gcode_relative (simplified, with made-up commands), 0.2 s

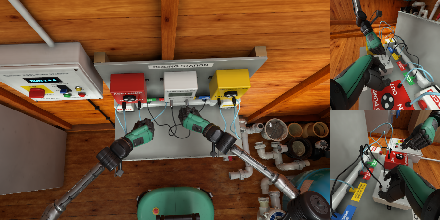R 585 -38 208, 85 5 -53, 0 100 9, 20, tips 15 22 125, 15 71 125, 6 43 74, -10 40 66, -22 39 59. L 524 146 260, 77 0 -63, 0 100 0, 10, tips 15 -29 124, 15 -65 125, 6 -43 74, -10 -40 66, -21 -39 59. Camera 333 77 1156, 26 -2 -97, -4 -100 1

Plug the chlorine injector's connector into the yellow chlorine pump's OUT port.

T1 G91 G1 X-29.3 Y-7.2 Z17.9 A0.0 B0.0 C0.0 S20.1
T2 G91 G1 X0.0 Y0.0 Z0.0 A0.0 B0.0 C0.0 S10.7
